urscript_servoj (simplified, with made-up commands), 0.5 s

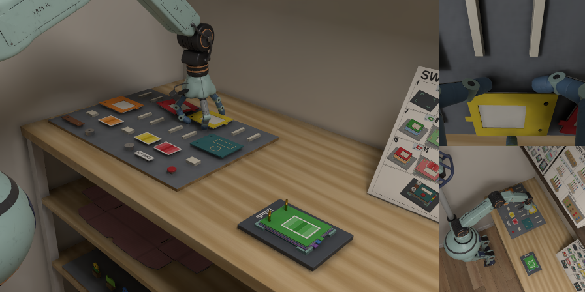R joints -5 53 71 -2 44 -56, 617 55 15, 7 -1 -100, 46 89 3, 91, tips 0 -35 137, 31 18 137, -77 44 143. Torso joints 272. Base. Camera -264 -878 580, 64 62 -44, 70 -71 2
servoj([-0.0903, 0.9193, 1.2389, -0.0371, 0.7731, -0.9756])
rq_move(93)
set_thumb([0.000, -0.035, 0.137])
set_index([0.031, 0.018, 0.137])
set_middle([-0.077, 0.044, 0.143])
set_torso([0.272])
set_base([0.000, 0.000, 0.0000])

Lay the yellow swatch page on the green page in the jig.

servoj([-0.0899, 0.9203, 1.2390, -0.0352, 0.7712, -0.9772])
rq_move(130)
set_thumb([0.000, -0.035, 0.136])
set_index([0.031, 0.018, 0.136])
set_middle([-0.061, 0.035, 0.148])
